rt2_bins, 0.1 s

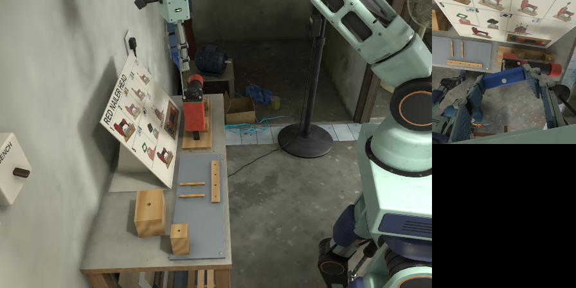R 597 -268 330, 0 -1 -100, 57 -82 0, 75. Base. Camera 293 633 783, 17 -75 -64, -98 -19 -4

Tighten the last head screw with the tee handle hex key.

0 128 128 128 128 128 172 135 128 128 128
